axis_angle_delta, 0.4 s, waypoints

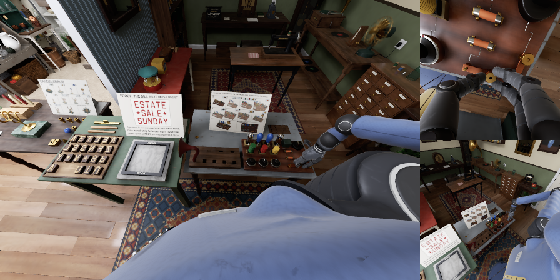R 286 -698 70, -1 0 -100, -17 -98 0, 11, tips 0 -19 176, 15 15 177, -15 14 178. Base. Head -20 54. Camera 119 -36 875, 55 -19 -81, -34 -94 -1

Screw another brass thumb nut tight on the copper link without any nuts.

position: 0.1 0.0 0.0; rotation: 0.00 0.00 -1.00 25.8; gripper: 0.0; thumb: 0.0 0.7 -0.3; index: 0.0 -0.5 -0.1; middle: 0.0 -0.7 -0.3
base: 0.0 0.0 0.0
